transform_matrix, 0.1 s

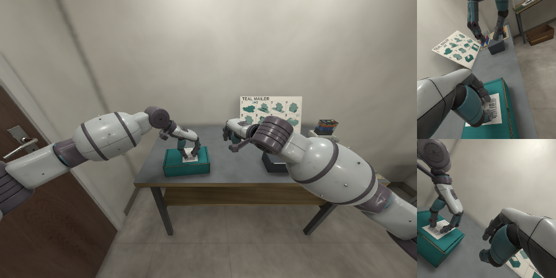R 736 -94 203, 40 12 -91, 87 26 42, 25, tips 21 35 153, 30 80 155, 6 81 155. L 778 94 96, 0 0 -100, -46 89 0, 21, tips 21 -37 153, 30 -79 155, 6 -79 154. Base. Head 0 34. Camera 237 0 559, 83 0 -56, 0 -100 0
right matrix: -0.286 0.868 0.405 0.736 0.958 0.261 0.119 -0.094 -0.003 0.422 -0.907 0.203; gripper: 0.025; thumb: 0.021 0.035 0.153; index: 0.030 0.080 0.155; middle: 0.006 0.081 0.155
left matrix: -0.890 -0.457 -0.005 0.778 -0.457 0.890 0.002 0.094 0.003 0.004 -1.000 0.096; gripper: 0.021; thumb: 0.021 -0.037 0.153; index: 0.030 -0.079 0.155; middle: 0.006 -0.079 0.154
base: 0.000 0.000 0.000
head: -0.001 0.601

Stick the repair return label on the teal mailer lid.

right matrix: -0.286 0.869 0.404 0.738 0.958 0.260 0.118 -0.094 -0.002 0.421 -0.907 0.201; index: 0.031 0.081 0.155
left matrix: -0.890 -0.455 -0.005 0.778 -0.455 0.890 -0.003 0.093 0.006 0.000 -1.000 0.102; thumb: 0.022 -0.037 0.154; index: 0.030 -0.079 0.154; middle: 0.006 -0.079 0.155
head: -0.004 0.601
